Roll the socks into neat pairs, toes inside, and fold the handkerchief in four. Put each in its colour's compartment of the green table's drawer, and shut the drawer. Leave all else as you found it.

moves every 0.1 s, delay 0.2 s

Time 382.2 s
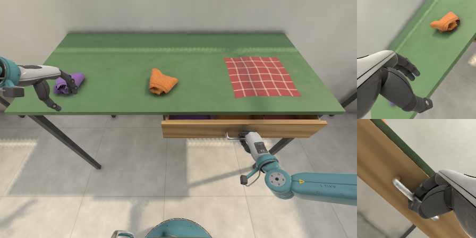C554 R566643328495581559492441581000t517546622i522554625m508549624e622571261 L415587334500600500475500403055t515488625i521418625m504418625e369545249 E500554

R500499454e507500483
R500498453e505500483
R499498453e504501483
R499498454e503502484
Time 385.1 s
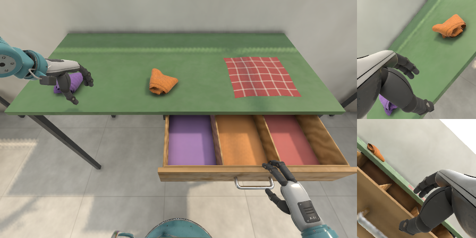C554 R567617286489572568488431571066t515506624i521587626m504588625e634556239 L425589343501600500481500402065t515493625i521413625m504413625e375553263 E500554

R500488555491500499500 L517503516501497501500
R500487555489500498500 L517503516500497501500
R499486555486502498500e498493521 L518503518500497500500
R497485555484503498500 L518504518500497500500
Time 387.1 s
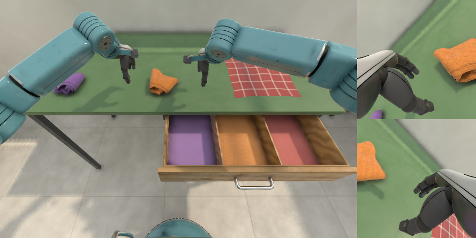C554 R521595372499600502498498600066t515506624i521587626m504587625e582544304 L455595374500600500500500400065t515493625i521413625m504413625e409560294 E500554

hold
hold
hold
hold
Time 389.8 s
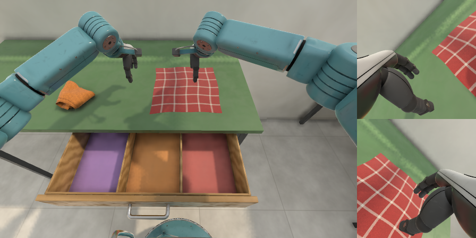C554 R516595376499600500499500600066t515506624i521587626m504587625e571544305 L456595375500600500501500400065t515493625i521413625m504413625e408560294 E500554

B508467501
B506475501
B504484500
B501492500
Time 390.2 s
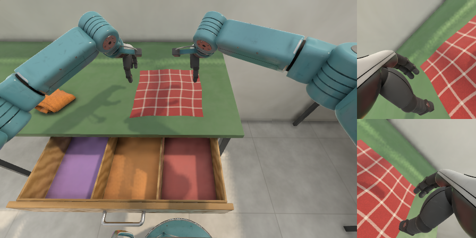C554 R516595376499600500499500600066t515506624i521587626m504587625e572544305 L456595375500600500501500400065t515493625i521413625m504413625e409560295 E500554

hold
hold
hold
hold
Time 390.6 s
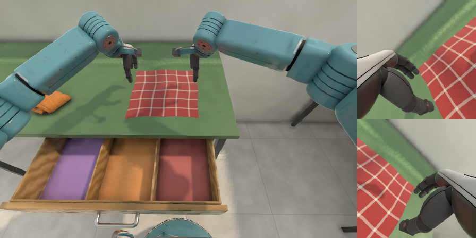C554 R516595376499600500499500600066t515506624i521587626m504587625e574544306 L456595375500600500501500400065t515493625i521413625m504413625e411560295 E500554

hold
hold
R500509500t500503500i500501499m500499500 L500509500t500499499i500502500m500501500
R500519500t500507500i500497499m500495500 L501519500t500496499i500506500m500505500
R501527499 L501527500t500495500
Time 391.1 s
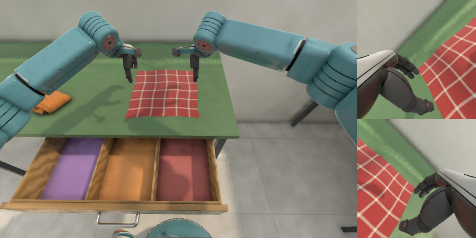C554 R516595376500600500499500600066t515506624i521587626m504587625e574544306 L456595375500600500501500400065t515493625i521413625m504413625e411560295 E500554

R500529499t500506500i500494500m500495500 L501529500t500494500i500506500m500505500
R500531499t500505500i500494500m500495500 L501530500t500495500i500505500m500505500
R500530500i500494500m500495500 L501529500t500496500i500505500m500505500
R500527500t500504500i500495500m500495500 L501527500t500496500i500505500m500505500
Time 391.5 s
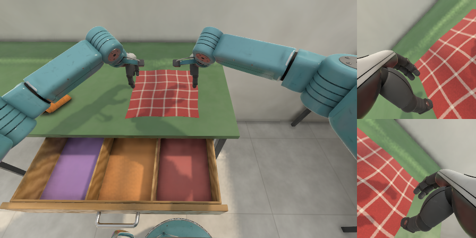C554 R516605376500600500499500600056t515513624i521584625m504583625e573549305 L457605375500600500501500400055t515488624i521419625m504417625e412565294 E500554

R500522499i500495500m500495500 L501523500t500496500i500505500m500505500
R500513499t500503500i500495500m500495500 L501513500t500496500i500505500m500505500
R501505500500501499500t500503500i500496500m500495500e498498501 L500505499t500496500i500504500m500505500
R501503500t500503500i500496500m500496500 Lt500496500i500504500m500504500
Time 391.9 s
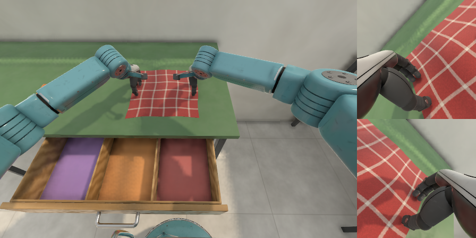C554 R516616376500600500499500600045t515517624i521577625m504577625e572555304 L457616375500600500501500400044t515483624i521425625m504423625e413569292 E500554

Rt500504500i500496500m500496500 Lt500496500i500504500m500504500
Ri500496500m500496500 Lt500496500i500504500m500504500
Rt500504500i500496500m500496500 Lt500496500i500504500m500504500
Rt500504500i500496500m500496500 Lt500496500i500504500m500504500
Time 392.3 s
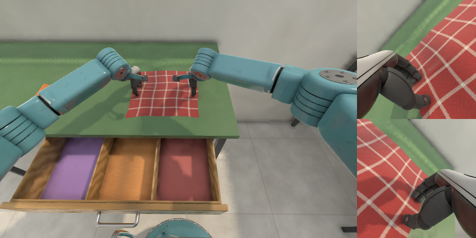C554 R516617376500600500500500600038t515518624i521572625m504571625e571554304 L457617375500600500501500400036t515480624i521429625m504429625e413570292 E500554

Rt500504500i500496500m500496500 Lt500496500i500504500m500504500
Rt500504500i500496500m500496500 Lt500496500i500504500m500504500
Rt500505500i500496500m500496500 Lt500495500i500505500m500504500
R501503500500500500500t500505500i500496500m500496500 Lt500495500i500505500m500504500
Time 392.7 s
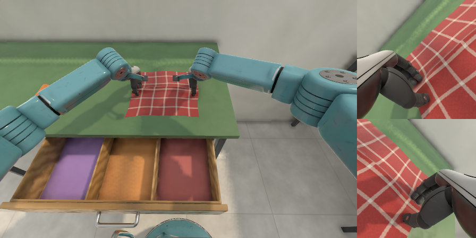C554 R516617376500600500500500600031t515521624i521567625m504567625e571554304 L457617375500600500501500400028t515477624i521434625m504434625e413570292 E500554

Rt500505500i500496500m500496500 Lt500495500i500505500m500504500
Rt500505500i500496500m500496500 Lt500495500i500505500m500504500
Rt500505500i500496500m500496500 Lt500495500i500505500m500505500
Rt500506500i500496500m500496500 Lt500495500i500505500m500505500
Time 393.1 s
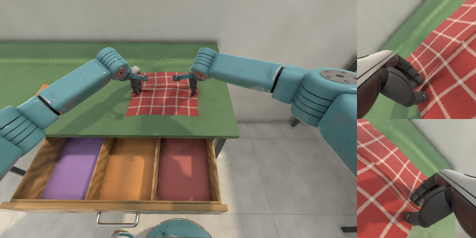C554 R516617376500600500499500600023t515524624i521562625m504562625e571554304 L457617375500600500501500400019t515473624i521439625m504438625e413570292 E500554

Rt500506500i500496500m500496500 Lt500494500i500505500m500505500
Rt500506500i500496500m500496500 Lt500494500i500505500m500505500
Rt500506500i500496500m500496500 Lt500494500i500506500m500505500
Rt500506500i500495500m500496500 Lt500493499i500506499m500505500
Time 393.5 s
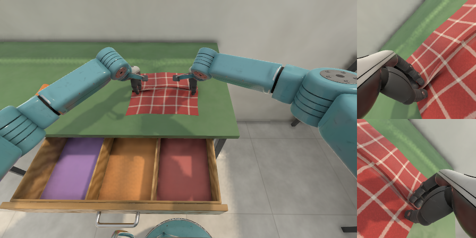C554 R516617376500600500499500600014t515528625i521558625m504557625e571554304 L457617375500600500501500400008t515468625i521445626m504444625e413570292 E500554

R501501501t500507500i500495500m500496500 L499501501t500492499i500506498m500505500
R501491501t500507500i500495500m500495500 L499491501t500492499m500505500
R501477501t500508499i500495499m500495500 L499477501t500493498m500502499
R500462500t500508500i500495499m500495500 L500462500t501483494i498511496m501505497e494482506
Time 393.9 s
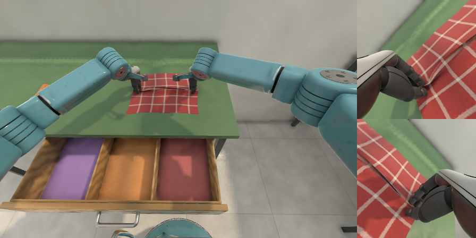C554 R516616376500600500499500600005t515533625i521553626m504553626e571554304 L457616375500600500501500400000t515465625i521449626m504449626e413570292 E500554

R500454500t500507499i500497499m500499499 L500454500t502473489i497517493m501509495e495478507
R500453500t501516495i499491497m500495497 L500452500t503471487i497520491m501510495e497478507
R500454500t503526490i498484493m500490495 L500453500e498479507
R500460500t504533485i497480490m501487493 L500459500t503471487m501507496
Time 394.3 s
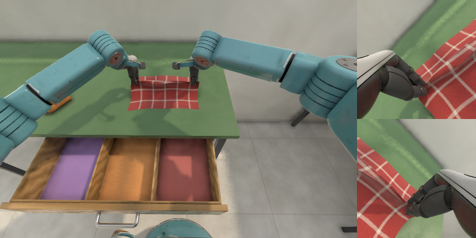C554 R516603376500600500500500600000t515536626i522551626m504551627e574548305 L457603375500600500501500400000t515463625i521451625m504450626e411564294 E500554

R500468500t504533486 L500468500
R500482500 L500482500
R500493500 L500494500
Rm498488494
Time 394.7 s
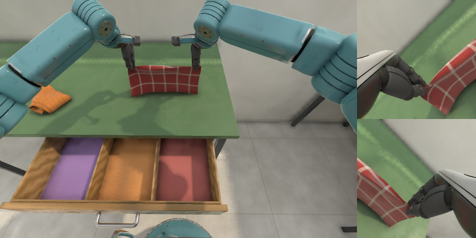C554 R516586376500600500500500600000t515537626i521550626m506551627e574539306 L457586375500600500501500400000t516462625i522451625m503455624e411556297 E500554

hold
hold
Ri497480491
hold
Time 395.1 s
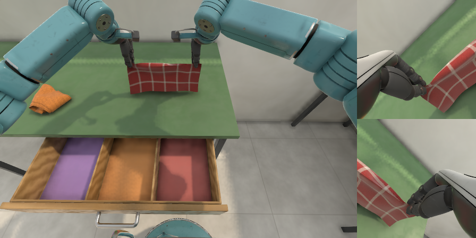C554 R516584376500600500500500600000t515537626i522550626m507551627e574538306 L457584375500600500501500400000t516462625i522451625m503455624e411555297 E500554

hold
L500500500
hold
hold
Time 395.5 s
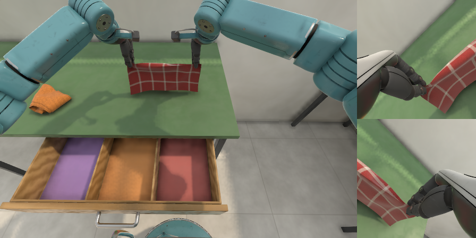C554 R516584376500600500499500600000t514536626i521549625m507550627e574538306 L457584375500600500501500400000t516462625i522451625m503455624e411555297 E500554

hold
hold
hold
hold
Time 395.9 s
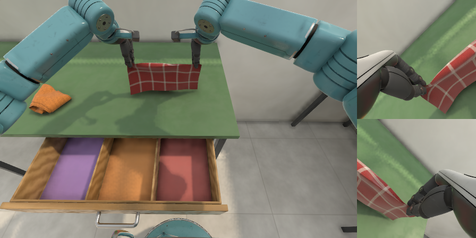C554 R516584376500600500500500600000t514535626i521548625m507550626e574539306 L457584375500600500501500400000t516462625i522451625m503455624e411555297 E500554

hold
hold
hold
hold
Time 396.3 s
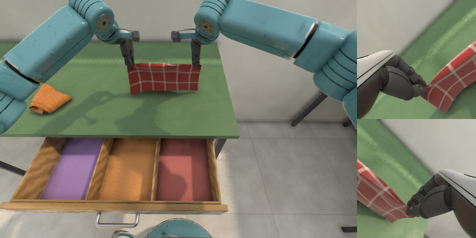C554 R516584376500600500499500600000t514535626i521548625m507550626e574539306 L457584375500600500501500400000t516462625i522451625m503455624e411555297 E500554

hold
hold
hold
hold
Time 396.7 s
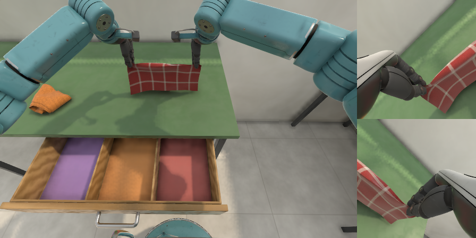C554 R516584376500600500500500600000t513535626i521548625m507550626e574539306 L457584375500600500501500400000t516462625i522451625m503455624e411555297 E500554

hold
hold
hold
hold
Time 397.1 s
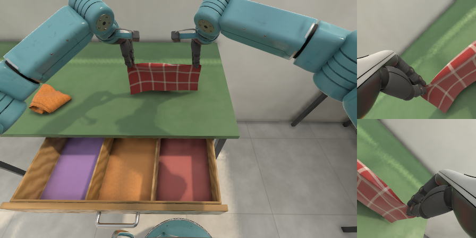C554 R516584376500600500500500600000t513535626i521548625m507550626e574539306 L457584375500600500501500400000t516462625i522451625m503455624e411555297 E500554

hold
hold
hold
hold
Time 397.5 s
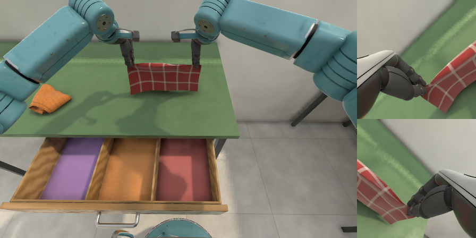C554 R516584376500600500499500600000t513535626i521547625m507550626e574539306 L457584375500600500501500400000t516462625i522451625m503455624e411555297 E500554

hold
hold
hold
hold
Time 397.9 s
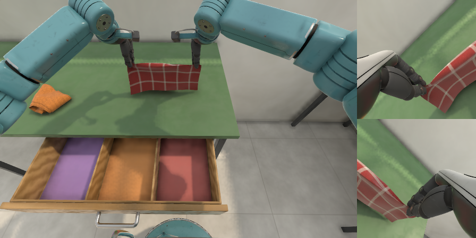C554 R516584376500600500500500600000t513535626i521547625m507549626e574539306 L457584375500600500501500400000t516462625i522451625m503455624e411555297 E500554

hold
hold
hold
hold
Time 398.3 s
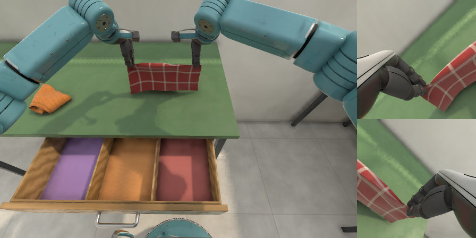C554 R516584376500600500500500600000t513535626i521547624m507549626e574539306 L457584375500600500501500400000t516462625i522451625m503455624e411555297 E500554

hold
hold
hold
hold
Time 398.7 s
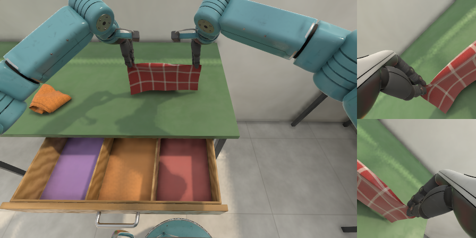C554 R516584376500600500500500600000t513535626i521547624m506549626e574539306 L457584375500600500501500400000t516462625i522451625m503455624e411555297 E500554

hold
hold
hold
hold
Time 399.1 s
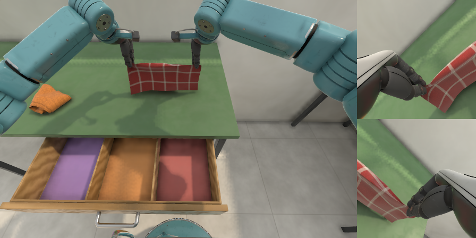C554 R516584376500600500500500600000t513534626i521547624m506549626e574539306 L457584375500600500501500400000t516462625i522451625m503455624e411555297 E500554

hold
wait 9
R499498488502500500500 L498498489502500500500
R499498475504500500500 L496498476504500500500
R499506464506500500500e524503494 L495506467506500500500
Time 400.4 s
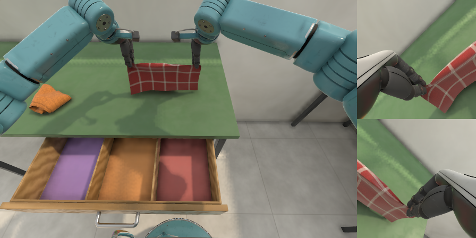C554 R516584375500600500500500600000t512534626i521546624m507549626e574539306 L457584375500600500501500400000t516462625i522451625m503455624e411555297 E500554

R499516461507501500500e523508493 L496516463508501500500
R499526462509501500500e518515493 L497527462509501500500
R500531464509500500500e514520493 L498532463509500500500
R500532466509500500500e510522494 L499532466509500500500
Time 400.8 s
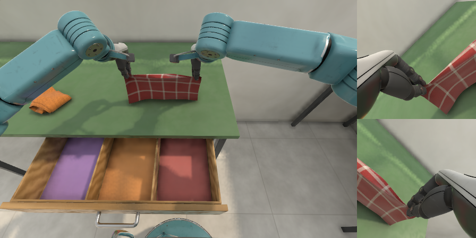C554 R515588361500599510500490599000t512534626i521546624m506549626e583540304 L456588361500599511500511401000t516462625i522451625m503455624e401561289 E500554

R501530469509500500500e507522494 L499530469510500500500
R500528471510500499500e503521495 L499528471510500500500
R500526472510500499500 L499526473510500500500
R500525473510500500500 L499526473509500500500
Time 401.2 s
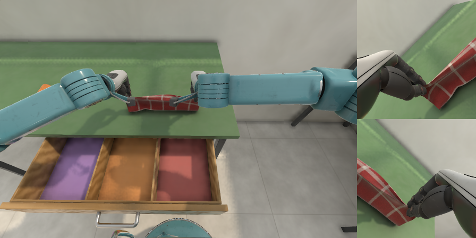C554 R515601348500597524500476597000t512534626i521546624m506549625e588549301 L456601348500597525500525403000t516462625i522451625m503455624e392570277 E500554

R500524475509500500500 L499525474509500500500
R500521477508500500500 L499521477508500500500
R500517482506500500500e496514496 L500517482507500500500e496508484
R500510490504500500500 L499510490
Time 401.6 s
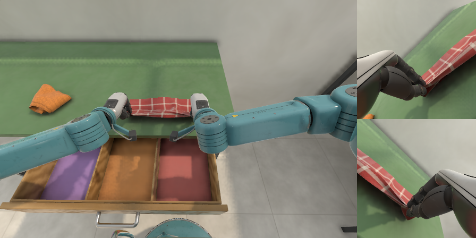C554 R515611337500593538500462593000t512534626i521546624m506549625e587559299 L456611337500593538500538407000t516462625i522451625m503455624e388576266 E500554

hold
hold
hold
hold
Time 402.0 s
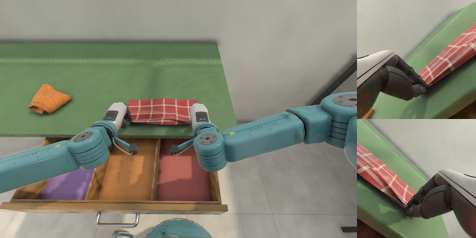C554 R515614333500590543500457590000t512534626i521546624m506549626e586563298 L455614334500591542500542409000t516462625i522452625m503455624e387578262 E500554

R501500500
R501499500t505528489i499490495m498495497 L500500500t502477490i497512494m501501498
R501498499t504505497i501514503m499513501 L500499499t500499498i499491501m499484502
R501499498t503479499i500529503m498530502 L500499498t500524500i501470501m500465503
R501500498t502471499i500533501m499533501 L499500497t501533500i503470500m500463502
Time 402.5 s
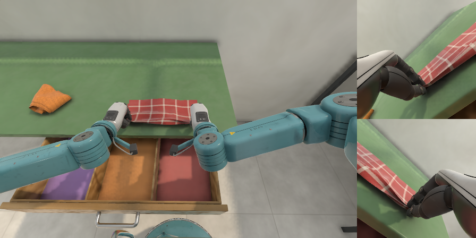C554 R515614333500590543500457590000t512535626i521547624m505549625e586563298 L456614333500591542500542409000t514461625i519450626m503454624e387578262 E500554

R500499497t500471500i499529499m499523499 L500499496t500531500i501477499m502474499
R499497496t500485499m500513498 L500497496t500515500i500486499m502488499
R499495493t500490499 L501495494t500509499
R498491492499498499500t500492499 L501491493500501501500t500506500m500498500
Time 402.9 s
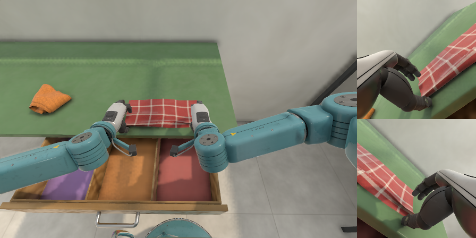C554 R516613332500590543500457590054t515513625i521582626m504582626e586563298 L455613332500591542500542409055t515488624i521420626m504416625e387578261 E500554

R496486493498494498500t500497500 L504485495499506501500t500502500
R492483495497488497500t500501500 L507483500497512503500t500499500
R487482499496481496500e511474504 L513482508496519504500
R484483503495475495500e514467504 L517483515494525506500
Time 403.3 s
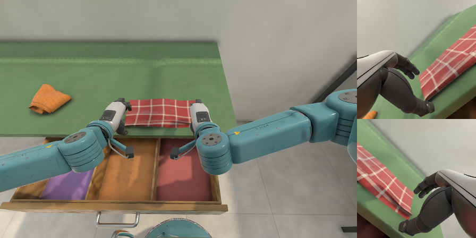C554 R514609329499591541494459591067t515505624i521587626m504586625e587561298 L457609330501591541494541409066t515495624i521414626m504414625e386577261 E500554

R482486505494472494500e514466503 L518486518493529506500
R481489505493470494500e511469501 L520490519493530506500
R480494505493470494500e505470502 L520494519494530506500
R480498505493470494500 L520498519494530506500
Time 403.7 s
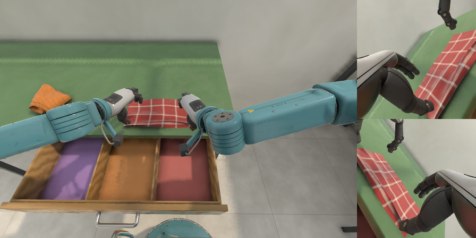C554 R507603330493594532458468585065t515507624i521587626m504587625e592549299 L464603336507595531458531415064t515493624i521414626m504413625e383567268 E500554

R480502506493470493500 L520501519493530506500
R480502506493470494500 L520501519493529506500
R481502505493472495500 L519501517494527506500
R483502503493475495500e463453507 L517502515495525505500
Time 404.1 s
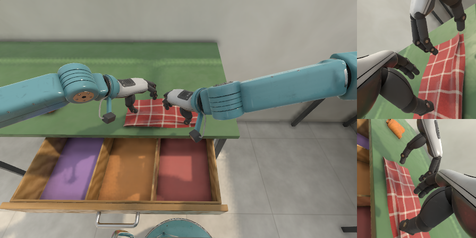C554 R499602332492598519423482561065t515507624i521587626m504587625e591537301 L472602344508598519423518439064t515493624i521414626m504413625e388557279 E500554

R486502501494479496500e452445503 L514502512495521504500
R490500503497485497500e455455499 L511501509496516503500
R492499506499491498500e478486500 L508500506498511502500
R493500504499492499500e502516504 L507501505499509502500
